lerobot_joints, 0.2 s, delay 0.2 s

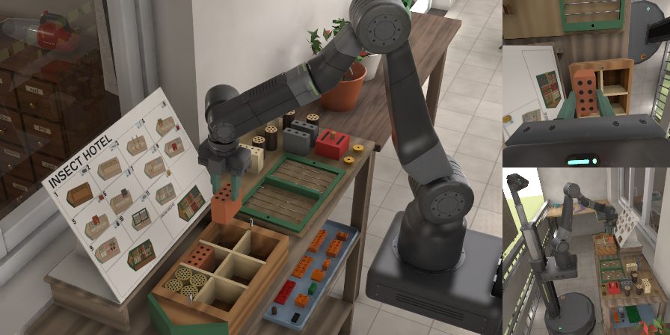R joints -28 30 88 0 62 -60, 505 162 1030, 0 -1 -100, -100 4 0, 37. Torso joints 492. Base. Camera -94 1282 1995, 35 -74 -58, -90 -43 0
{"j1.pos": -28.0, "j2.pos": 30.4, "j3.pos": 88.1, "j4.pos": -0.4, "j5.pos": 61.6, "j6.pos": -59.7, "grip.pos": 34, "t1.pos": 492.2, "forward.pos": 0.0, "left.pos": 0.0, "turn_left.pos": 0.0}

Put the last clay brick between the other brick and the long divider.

{"j1.pos": -38.0, "j2.pos": 33.1, "j3.pos": 84.2, "j4.pos": 0.1, "j5.pos": 62.6, "j6.pos": -50.3, "grip.pos": 25, "t1.pos": 492.2, "forward.pos": 0.1, "left.pos": -0.1, "turn_left.pos": 0.0}
